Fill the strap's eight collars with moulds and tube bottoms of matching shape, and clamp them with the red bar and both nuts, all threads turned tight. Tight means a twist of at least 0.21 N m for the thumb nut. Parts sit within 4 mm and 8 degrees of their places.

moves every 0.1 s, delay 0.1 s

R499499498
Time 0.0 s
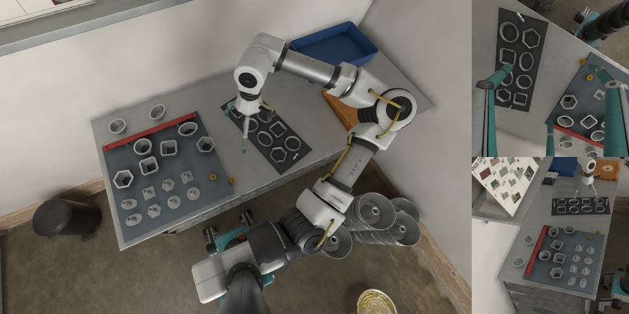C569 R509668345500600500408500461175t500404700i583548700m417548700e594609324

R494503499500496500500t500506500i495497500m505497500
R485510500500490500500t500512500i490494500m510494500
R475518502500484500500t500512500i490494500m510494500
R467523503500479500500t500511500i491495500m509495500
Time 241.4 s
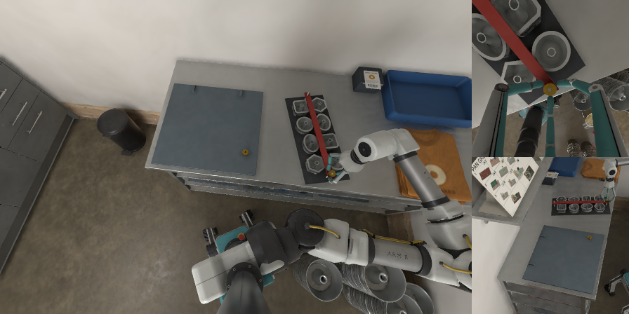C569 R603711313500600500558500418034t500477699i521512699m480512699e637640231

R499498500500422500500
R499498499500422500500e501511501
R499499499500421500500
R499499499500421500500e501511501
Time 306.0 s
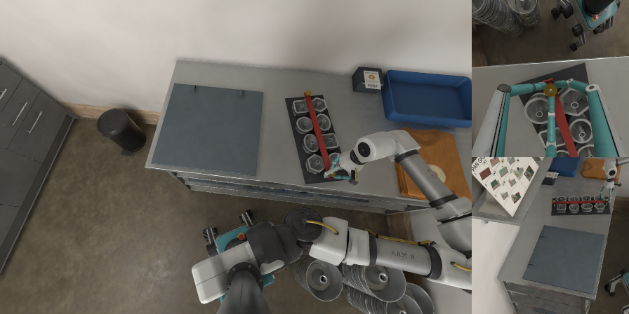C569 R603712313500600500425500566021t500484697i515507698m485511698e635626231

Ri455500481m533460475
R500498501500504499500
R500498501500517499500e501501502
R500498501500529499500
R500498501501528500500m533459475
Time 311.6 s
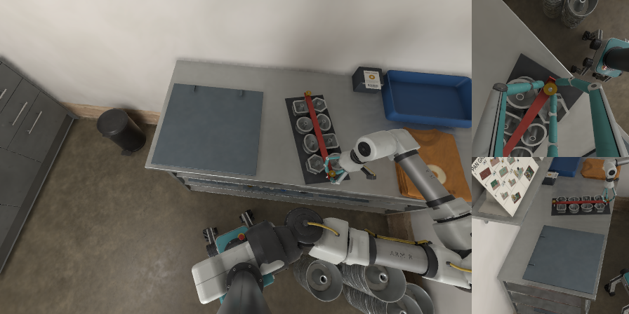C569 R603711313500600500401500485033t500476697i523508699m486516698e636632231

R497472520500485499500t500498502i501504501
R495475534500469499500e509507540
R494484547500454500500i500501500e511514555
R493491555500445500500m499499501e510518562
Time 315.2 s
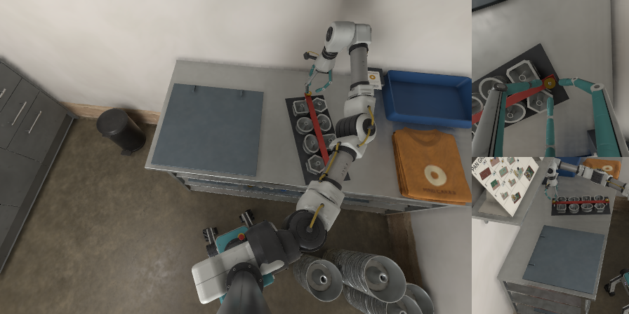C569 R592703419500600500578500562043t500473700i525513700m476514700e598650332

hold
hold
R498508498
R497517498
R497523498
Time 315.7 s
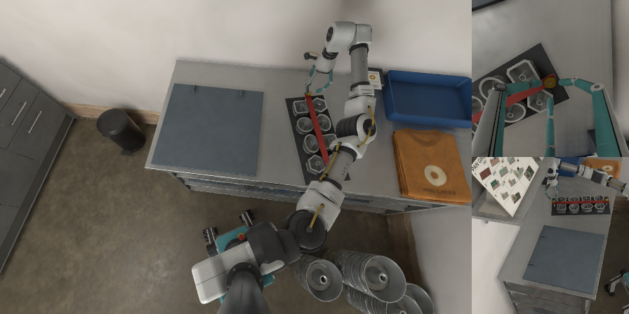C569 R592703419500600500578500562043t500473700i525513700m476514700e598651331

R498523499
R498516498
R499508498
hold
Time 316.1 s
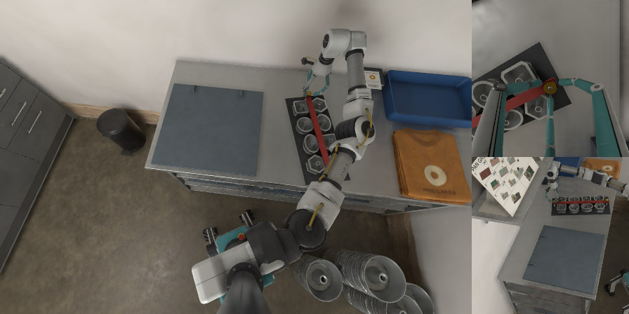C569 R591710419500600500578500562043t500473700i525513700m476514700e599654331

hold
hold
R499499498t500506500i495498500m505497500
Rt500511500i490495500m510494500
R499499498t500512500i489495500m511494500
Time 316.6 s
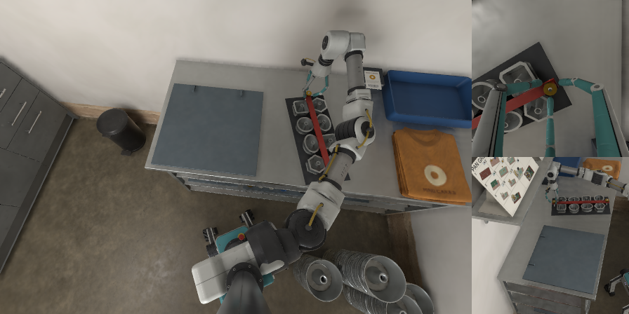C569 R591711419500600500578500562040t500474700i524513699m477513700e599654331

Rt500501500i499500500m502499500
Rt500509496i490494495m512493494
Rt500522491i473484487m529483486
Rt500534485i459477478m542476477
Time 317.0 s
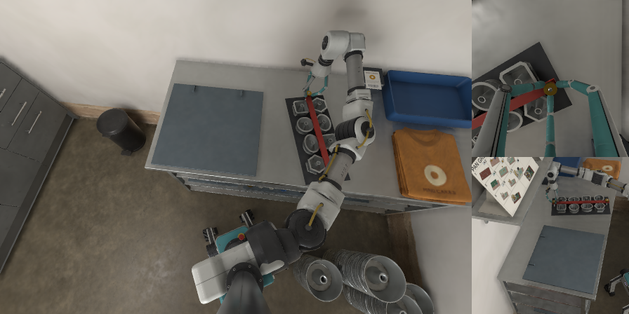C569 R591711419500600500578500562025t500481699i517510699m483510700e599654331

R499498498501503500500t500530487i464479481m537479480
R500498499501512500500t500531487i463478480m539479479
R500497499501524500500t500532487i461476479m541478478
R500497499500541500500
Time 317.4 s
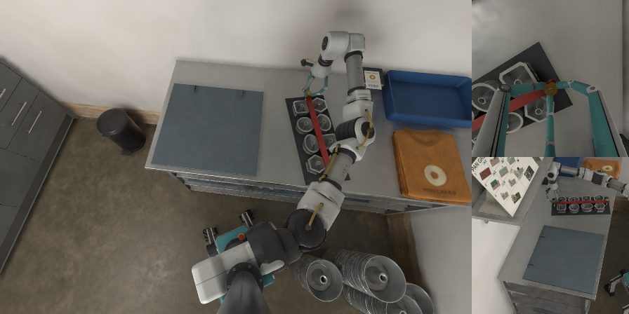C569 R591712419500600500580500560022t500483698i515509698m485508698e600655330

R499498499500556500500t500532486
R499498499500566500500
R500498500501571500500i459478478m538477478
R500498500501572500500
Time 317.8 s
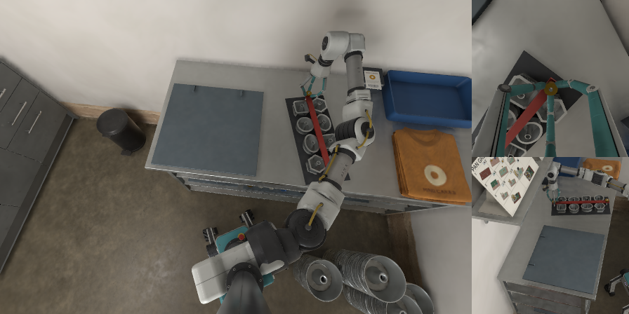C569 R591712419500600500599500515021t500483698i517508698m486509698e600655331

R500498500501573500500
R500498499501573500500
R501498499501573500500
R501498499500573500500t500531487i458479478m538476478
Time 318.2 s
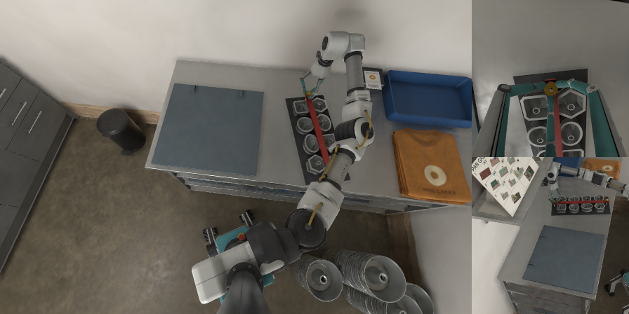C569 R591712419500600500582500442021t500484698i517508698m486509698e600655331

R501498499500573500500
R501498499500574500500
R501498498500574500500
R501498498500574500500i458480479m537474479
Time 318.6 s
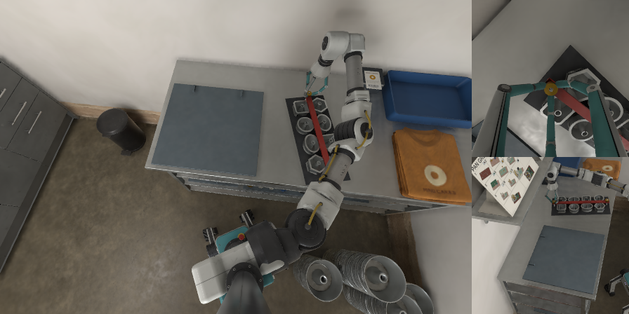C569 R591712419500600500519500402021t500484698i517508698m486509698e600656331

R502498498500572500500
R502498497500566500500
R501498497500558499500
R501498497500547499500i456482479
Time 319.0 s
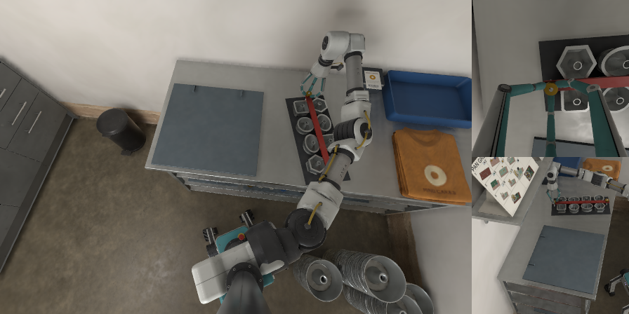C569 R591712420500600500447500415021t500484698i517508698m487509698e599656331

R502498496500538499500i453486478m532471480
R503497495500525500500t501531487i450490478m527468481
R503497493500515500500t501531487i447493477m523466481
Rt501528489i453496480m523464482
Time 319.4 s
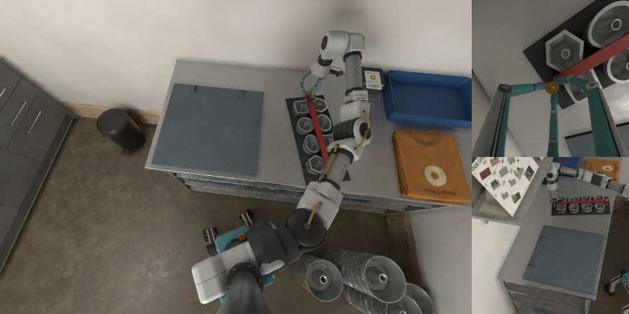C569 R591712419501600500416500446022t500484698i520501698m492515698e599656331

Rt501528489m528460479
Rt501529488i454496479m531457476
Rt501530487i453498479m530457476
Rt501530487i453499479m529456476
Rt501530488i452500479m528455476
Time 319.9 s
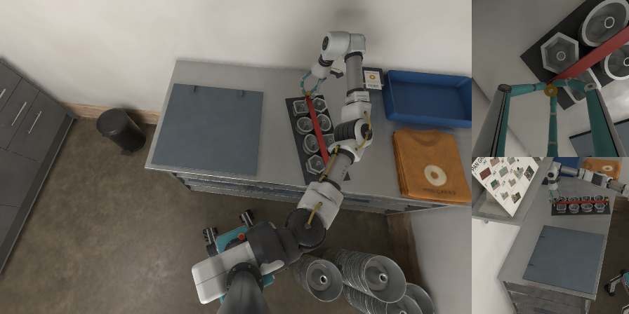C569 R591712419500600500413500450021t500485697i516502698m489515698e599657330

R498498498500506500500t501530488i452501479m528454476
R498498498500515500500t501530488i452502479m527453476
R498498498500519500500t501530487i451503479m527452475
Rt501530487i451504479m526451475
R498498499500509500500t502530487i451506479
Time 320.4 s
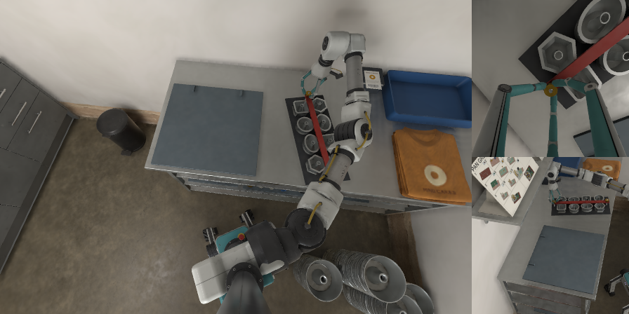C569 R591712419500600500409500459021t500485697i516501698m489516698e599657330

Rt502530488i452507480
Rt502529488
Rt502530487i451507479
Rt502530487
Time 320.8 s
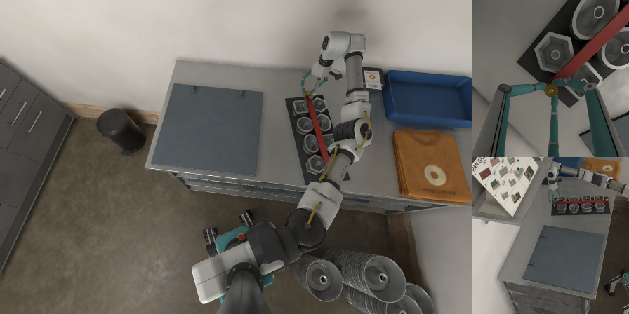C569 R591712419500600500406500465021t500485697i516500697m491517698e599657331

Rt501515495i475497491m519476489
Rt500500501i500500501m500500501
Rt500499500i501500500m499500500
Rt500499500i500502500m497500500
Rt500499499i500503499m497500500
R499498497500500500500t500499500i500503500m497501500
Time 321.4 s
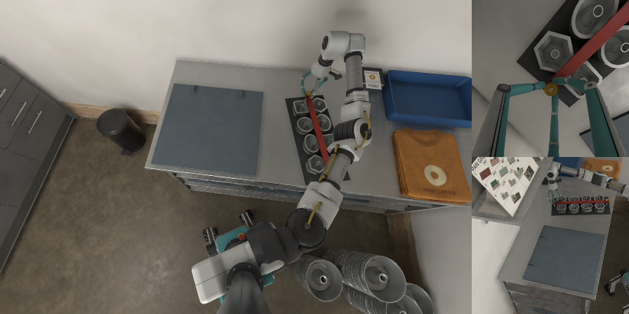C569 R591712419500600500406500466026t500482698i519499698m490518698e598657331

R499492497t500496500i503506500m494502500
R499481497t500487501i509513501m487502501
R499469497t500481501i513517501m484501501
R498459494t500488501i509511501m487500501
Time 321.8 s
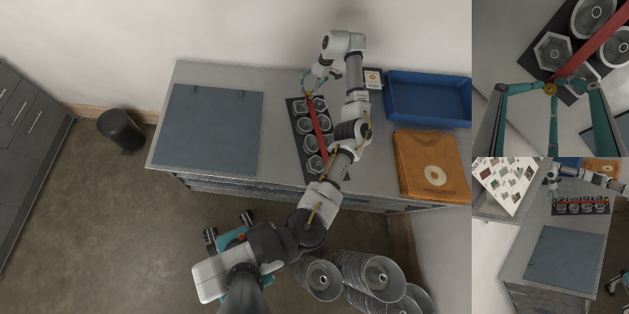C569 R591710419500600500406500466037t500476698i523506698m482519699e599656331

R496455487
R494454477m497499500
R491459466i500501500m498499500
R488465456
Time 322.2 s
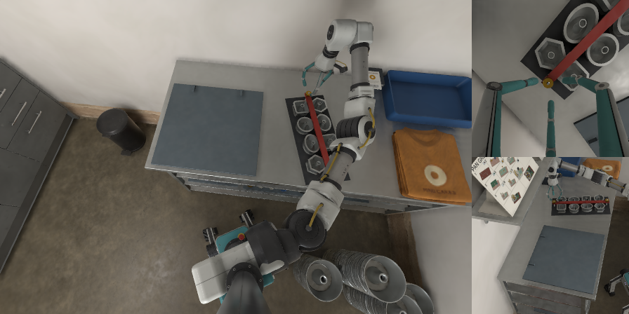C569 R590698417500600500406500466059t500464699i532517699m470519699e600652330

R486470450e532495473
R485473446e533491471
R485475446e532487469
R485478447e528484472
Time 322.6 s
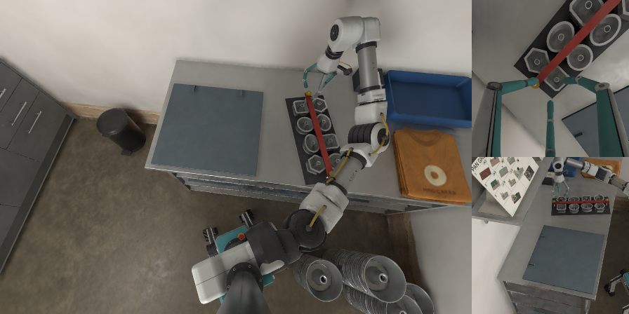C569 R587688403501600501406501466060t500464699i532518699m469518699e609650323

R486481452e524486474
R488484459e519487479
R491488470e513492485
R494493482
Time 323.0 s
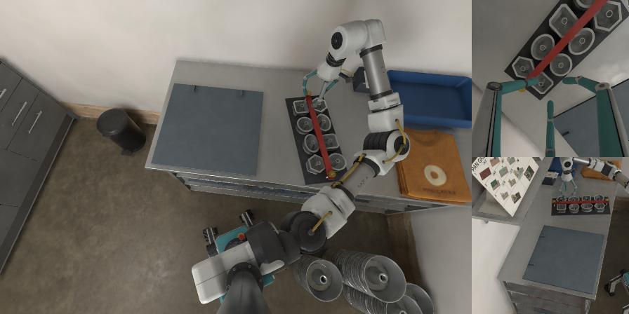C569 R583682389501600501406501466060t500464699i532518699m469518699e617646315

R497496491
hold
hold
hold
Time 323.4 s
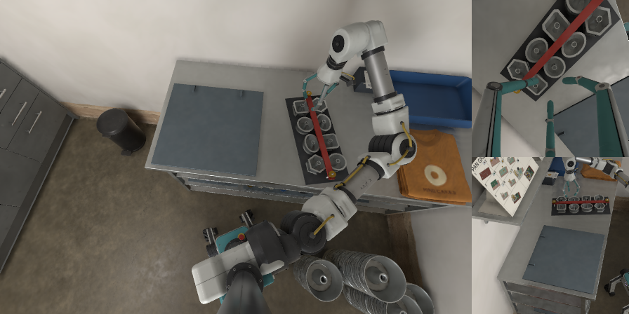C569 R581680384500600500406500466060t500464699i532518699m469518699e619644312

R502501488500484500500t500502500i498499500m502499500
R505505477500467500500t500504500i496498500m504498500
R509508467500451500500
R511510461500443500500t500504500i496498500m504498500
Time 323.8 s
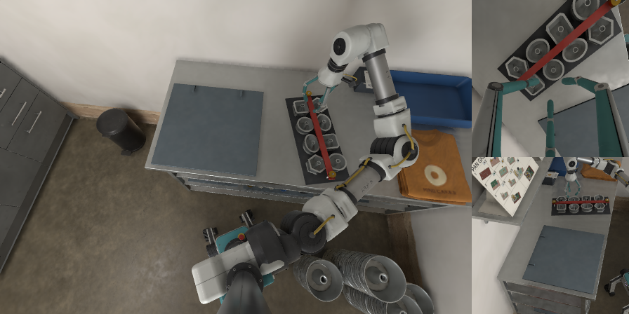C569 R582681381500600500414500449054t500467699i529517699m471517699e621645310

R511511459500439500500t500504500i496498500m504498500
R511511458500437500500t500504500i496498500m503498500
R511511458500437500500t500507499i490494498m510494498
R511511458500437500500t500501500i499499500m501499500
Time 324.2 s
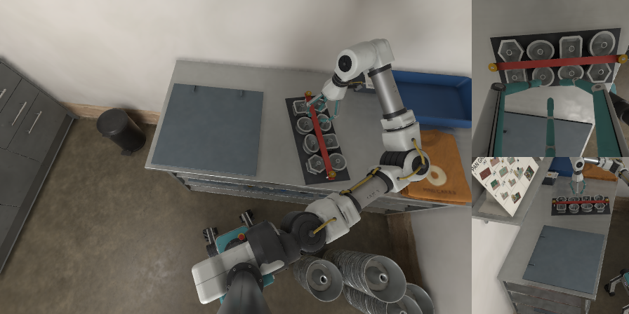C569 R586685369500600500462500408044t500472699i524514699m475514699e628648300

R511511459500437500500t500507499i491495498m509495498
R511511459499436500500t500498501i504502501m496502501
R511510459499436500500e516507461
R511511459499436500500e514509461
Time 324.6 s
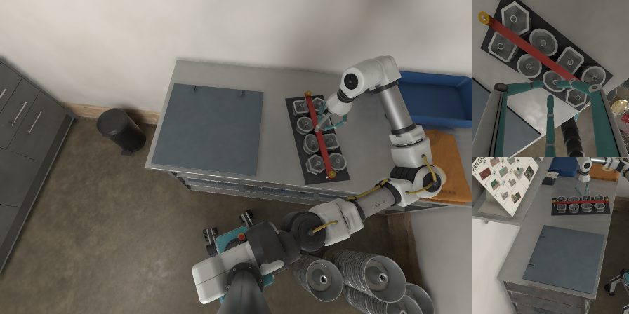C569 R590689357500600501528500404035t500475699i520512698m480512699e634649289

R510511458500436500500e513508457
R510512458500436500500t500499500e512498453
R511512458500436500500e511486447
R511511458499437500500e509474443
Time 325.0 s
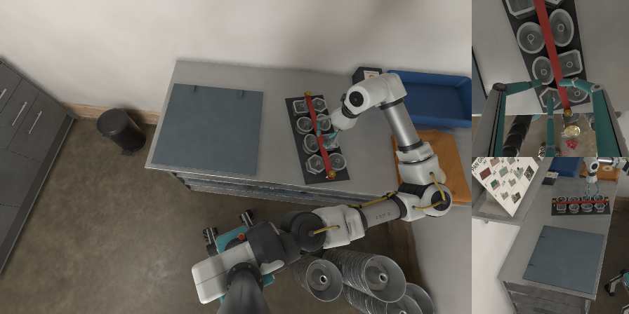C569 R593693345500600501583500444042t500472699i524514699m476513699e638652276

R511510458499437500500e506469441
R511509459500436500500e503476444
R511509459500436500500
R511510459500436500500
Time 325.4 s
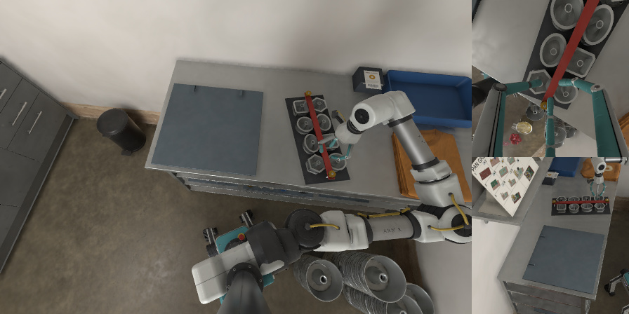C569 R597696332500600500600500508042t500472699i524514699m476513699e640644259

R511511459500436500500e498504450
R511511459499438500500e497509451
R510511462500447500500
R508510466499460500500
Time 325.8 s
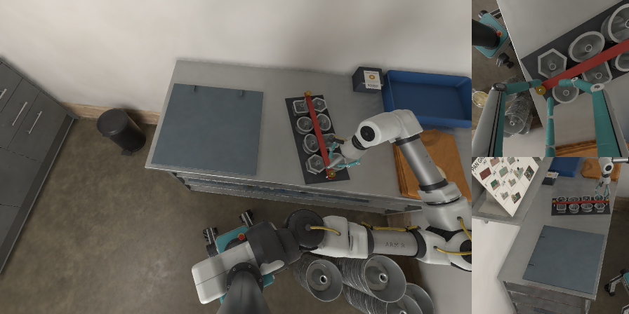C569 R601700320500600501573499568042t500472699i524514699m476513699e640643243

R505507476500475500500
hold
hold
hold
